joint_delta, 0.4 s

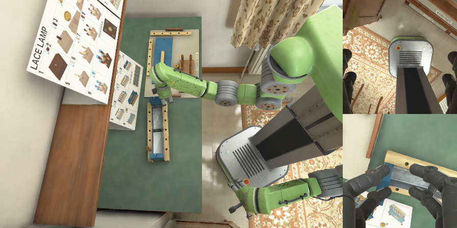R joints 39 -7 71 53 116 154 -8, 451 -471 164, 3 0 -100, 10 99 0, 26, tips 18 -20 146, 18 21 146, -18 21 146, -18 -21 146. L joints -16 -55 95 80 105 164 -149, 373 119 177, 0 0 -100, 0 -100 0, 126, tips 18 74 147, 18 -74 147, -18 -74 147, -18 74 147. Torso joints 753. Base. Camera 559 -8 1213, -9 -33 -94, -88 46 -8

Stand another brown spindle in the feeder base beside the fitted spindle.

R657454537468549432244501t500500500i500499500m500499500r500501500 L500501499500500500500500 B500500500
